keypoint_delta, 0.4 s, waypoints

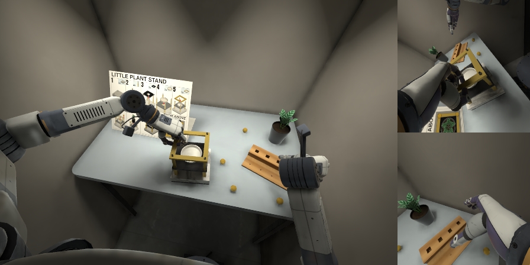R 351 487 310, 6 76 64, 100 0 -10, 96, tips 15 -12 123, 21 106 124, 4 106 125, -13 107 122, -28 104 102. L -88 503 383, 10 100 -2, -99 10 10, 4, tips 18 -33 106, 20 -60 109, 7 -43 66, -9 -41 58, -19 -34 61. Base. Camera 1480, 0 75 66, 100 0 0

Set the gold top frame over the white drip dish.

R500500500500500500500500500t500500500i500500500r500500500 L500500500489501501511499498t499509501i497491499m500500502r500500501l500499499 B500500500
